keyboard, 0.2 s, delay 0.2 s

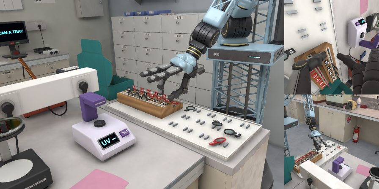R 85 320 857, -59 78 -23, -70 -63 -34, 32, tips 0 -29 176, 30 121 160, 0 26 178, -30 124 158. Camera 430, -2 35 94, 100 5 0

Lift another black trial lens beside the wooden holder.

> d17 f3 s16 i10 q12 x1
